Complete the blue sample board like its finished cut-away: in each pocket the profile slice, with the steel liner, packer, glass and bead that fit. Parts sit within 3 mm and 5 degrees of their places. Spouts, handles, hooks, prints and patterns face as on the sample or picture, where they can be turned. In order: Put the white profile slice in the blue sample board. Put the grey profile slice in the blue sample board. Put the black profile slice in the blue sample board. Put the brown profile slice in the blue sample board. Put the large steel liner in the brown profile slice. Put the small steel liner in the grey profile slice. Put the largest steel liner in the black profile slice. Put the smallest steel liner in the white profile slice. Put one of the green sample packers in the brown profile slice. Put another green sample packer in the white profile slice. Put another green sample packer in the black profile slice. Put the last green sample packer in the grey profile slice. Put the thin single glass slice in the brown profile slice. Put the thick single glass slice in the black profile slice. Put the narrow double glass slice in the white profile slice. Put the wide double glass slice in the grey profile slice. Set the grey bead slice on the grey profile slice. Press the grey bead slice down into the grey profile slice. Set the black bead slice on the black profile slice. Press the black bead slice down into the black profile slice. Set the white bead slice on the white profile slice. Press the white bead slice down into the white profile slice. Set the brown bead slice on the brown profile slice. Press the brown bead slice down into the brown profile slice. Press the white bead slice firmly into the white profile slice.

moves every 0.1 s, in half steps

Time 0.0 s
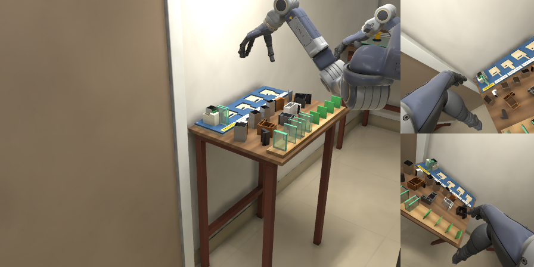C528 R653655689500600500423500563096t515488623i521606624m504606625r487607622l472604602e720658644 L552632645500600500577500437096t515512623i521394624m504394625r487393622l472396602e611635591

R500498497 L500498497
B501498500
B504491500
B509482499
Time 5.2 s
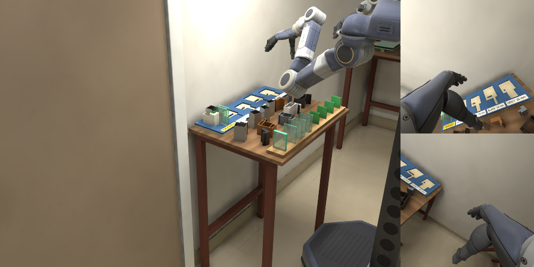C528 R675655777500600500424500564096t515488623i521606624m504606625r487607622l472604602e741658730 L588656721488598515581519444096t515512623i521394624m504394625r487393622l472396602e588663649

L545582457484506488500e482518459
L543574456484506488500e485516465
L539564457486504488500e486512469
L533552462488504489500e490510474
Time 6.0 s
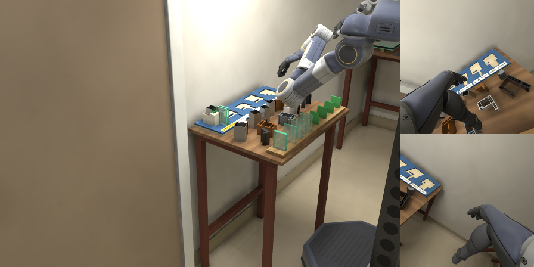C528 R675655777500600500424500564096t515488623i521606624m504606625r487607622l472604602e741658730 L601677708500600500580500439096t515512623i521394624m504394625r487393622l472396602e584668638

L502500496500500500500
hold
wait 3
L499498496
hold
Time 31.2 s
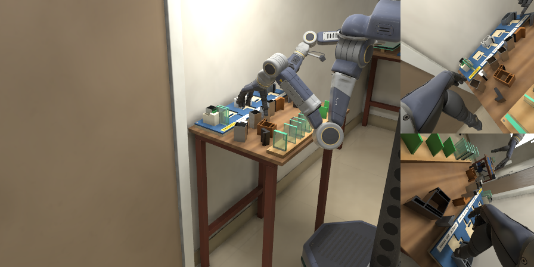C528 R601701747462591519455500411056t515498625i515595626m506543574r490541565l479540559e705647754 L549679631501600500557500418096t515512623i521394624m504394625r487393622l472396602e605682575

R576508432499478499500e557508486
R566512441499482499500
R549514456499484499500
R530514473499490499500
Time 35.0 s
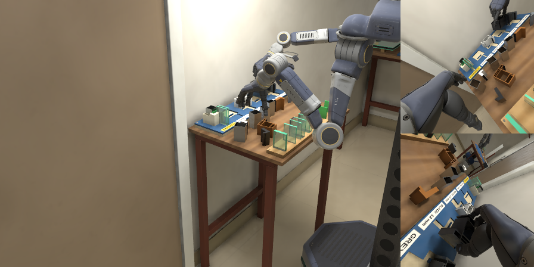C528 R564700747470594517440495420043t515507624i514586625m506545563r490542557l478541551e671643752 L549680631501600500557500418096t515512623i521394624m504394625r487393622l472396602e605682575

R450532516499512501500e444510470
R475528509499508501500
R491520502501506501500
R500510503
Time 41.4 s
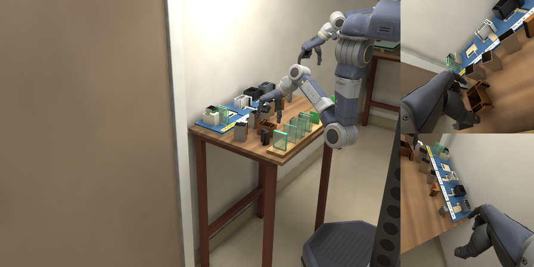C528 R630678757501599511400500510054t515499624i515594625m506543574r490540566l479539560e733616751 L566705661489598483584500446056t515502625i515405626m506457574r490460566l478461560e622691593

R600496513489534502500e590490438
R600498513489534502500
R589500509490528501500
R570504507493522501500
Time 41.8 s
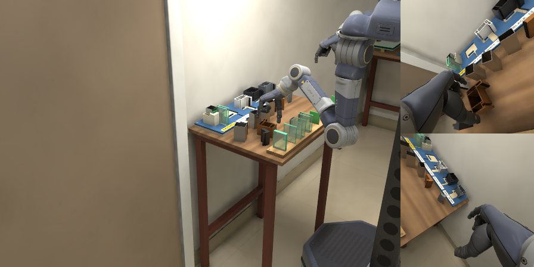C528 R651678760501600502406500534054t515499624i515594625m506543574r490540566l479539560e752615736 L566705661489598483584500446056t515502625i515405626m506457574r490460566l478461560e622691593

R549506504496516501500
R530506503497512500500
R514504501
hold
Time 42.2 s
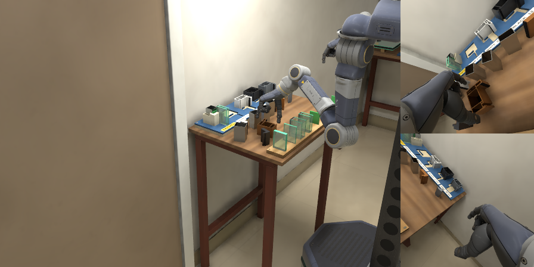C528 R659680761500600500409500542054t515499624i515594625m506543574r490540566l479539560e757616730 L566705661489598482584500446056t515502625i515405626m506457574r490460566l478461560e622691593

R500498497500500500500
hold
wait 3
R499500496 L499500496
hold
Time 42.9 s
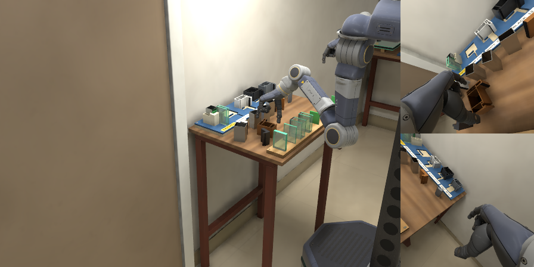C528 R659680761500600500409500542054t515499624i515594625m506543574r490540566l479539560e757616730 L566705661489598482584500446056t515502625i515405626m506457574r490460566l478461560e622691593

hold
R500498497
hold
L500504497
L500522497
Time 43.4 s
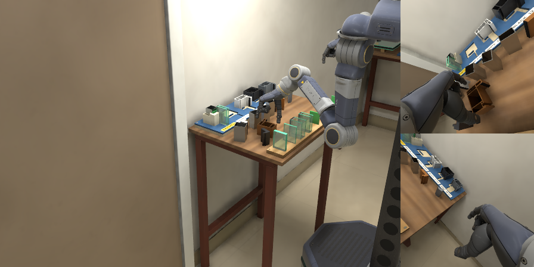C528 R658680761500600500409500542054t515499624i515594625m506543574r490540566l479539560e757616730 L566705661489598483584500446056t515502625i515405626m506457574r490460566l478461560e622691592

L500536497t500501500
L499540496t500492501i500508501m500500499r500500499l501500499
L500534497t500497500i500504500m500499500r500500499l501500500
L500522497r500499500
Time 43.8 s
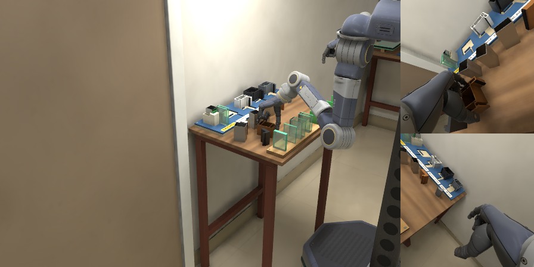C528 R658680761500600500409500542054t515499624i515594625m506543574r490540566l479539560e757616730 L565713660489598482584500446049t515497625i516410626m506457574r490460566l479461559e617689585

L501510499t500500499i500501499m500500501r500500501e486494488
Lt500499499i500502499
Lt500497500i500504500
Lt500496500i500505500
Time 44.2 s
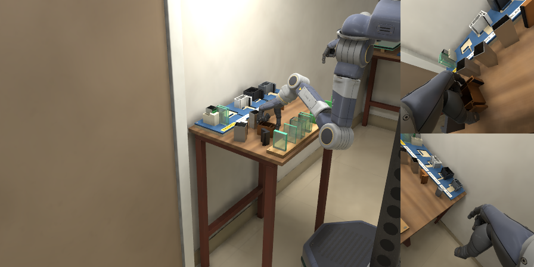C528 R658680761500600500409500542054t515499624i515594625m506543574r490540566l479539560e757616730 L566715661489598483584500446047t515496625i516412625m506457575r490460567l479461560e615688583

Lt500495500i500506500
Lt499500500i500501500
Lt500489500i500511500m500500498r500500498l500500499
L500492497t501477499i501522498m500500497r500500497l500500497
L500470497t502469497i502529496m500500497
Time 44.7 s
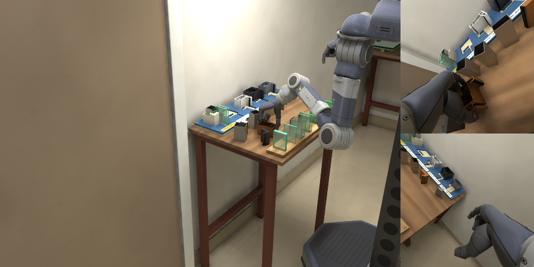C528 R658680761500600500409500542054t515499624i515594625m506543574r490540566l479539560e757616730 L566714660489598482584500446044t515495625i515415625m506457573r490460565l479461559e615688583

L500446500500502500500m500500497r500500497
L500428500500510500500t502469496i503530495m500500497r500500497l501499498
L497426500500520500500t502470496m500500497l501499498e487506533
L490438507500528497500m500500497r500500497l501499498e440490508
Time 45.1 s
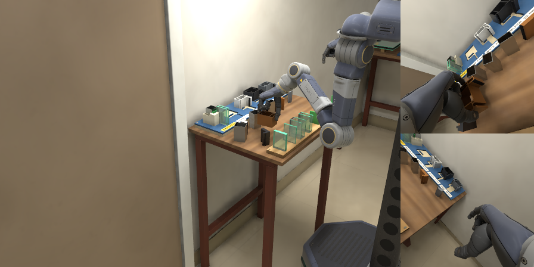C528 R659680761500600500409500542054t515499624i515594625m506543574r490540566l479539560e757616730 L565700661488598483580500440042t515493625i516415625m506457569r490460562l479460556e616690591

L479448519500534497500i502530495m500500497r500500497l500500498
L472456525501536499500
L469462531501536499500m500500497r500499497l500500498
L467468535500536497500
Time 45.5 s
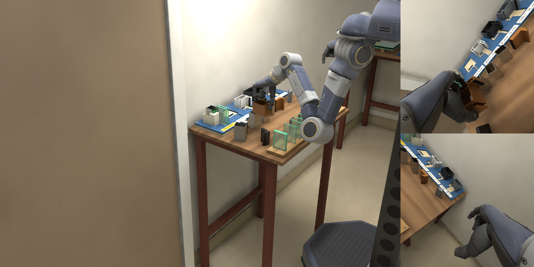C528 R658680761500600500409500542054t515499624i515594625m506543574r490540566l479539560e757616730 L560691667486598487561498421042t515493625i516415625m506456566r490460559l479460553e597684591

L465474539500538497500
L464482541501538499500m500499498r499499499l500499499
L462486539501536499500
L462488539501536499500
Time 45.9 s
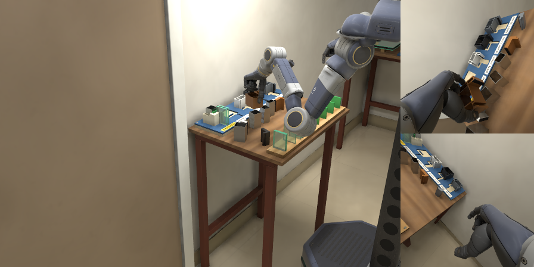C528 R658680761500600500409500542054t515499624i515594625m506543574r490540566l479539560e757616730 L552686676484598490537497407043t515493625i516415625m506456563r490459557l479459552e583676593

L461492540501536499500r500499499l500499499
L461496540500536497500e454460517
L462500542500536497500e455460522
L462504542501536499500
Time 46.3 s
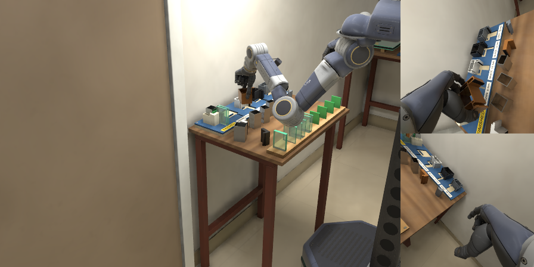C528 R658680761500600500409500542054t515499624i515594625m506543574r490540566l479539560e757616730 L543686686484599494510496401043t515493625i516415625m506455563r490458556l478458551e573668597

L462508542500536500500
L462510539500536500500
L462514539499536499500
L464518538499536499500
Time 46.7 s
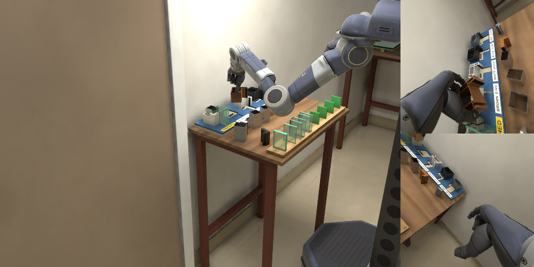C528 R658680761500600500409500542054t515499624i515594625m506543574r490540566l479539560e757616730 L535688695484599498483495402043t515493625i516415625m506455563r490458556l478458551e567660606

L465522536500536500500
L468530534500536500500
L470536530499538501500
L475542526499538501500
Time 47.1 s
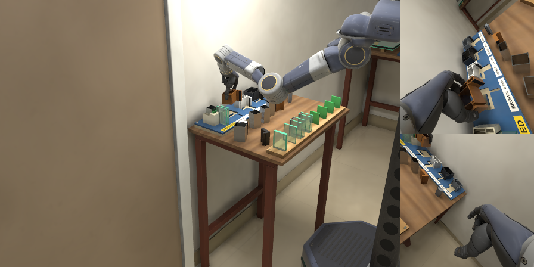C528 R658680761500600500409500542054t515499624i515594625m506543574r490540566l479539560e757616730 L527695704485599501456494410043t515493625i516415625m506455563r490458556l478458551e563653619

L481546517499534501500
L490542509499528501500
L494532503500522500500
L499520499500514500500
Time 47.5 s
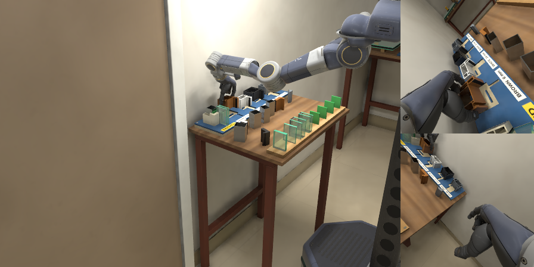C528 R658680761500600500409500542054t515499624i515594625m506543574r490540566l479539560e757616730 L524704707486599503438494422043t515493625i516415625m506455563r490458556l478458551e564647631

L500510497500508500500
L500502497
hold
hold
hold
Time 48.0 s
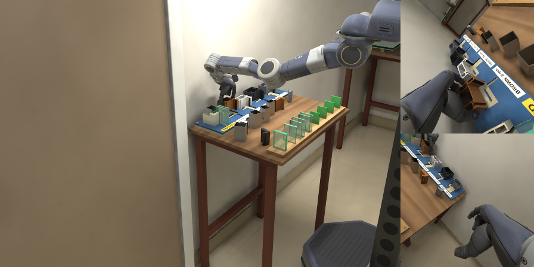C528 R658680761500600500409500542054t515499624i515594625m506543574r490540566l479539560e757616730 L524705707486599504435494424043t515493625i516415625m506455563r490458556l478458551e565646634

hold
L503510497499500501500
L503518497497498500500
L503518497
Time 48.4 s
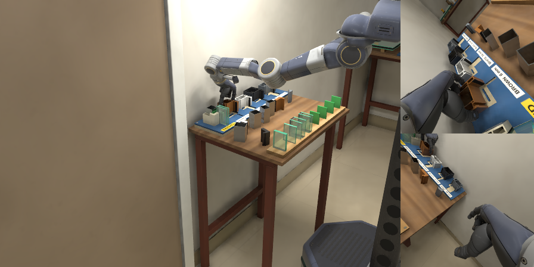C528 R658680761500600500409500542054t515499624i515594625m506543574r490540566l479539560e757616730 L524708707486599502436493424043t515493625i516415625m506455563r490458556l478458551e565646635

L501510499500500500500
L506506500
L507500502
L503500497506498495500
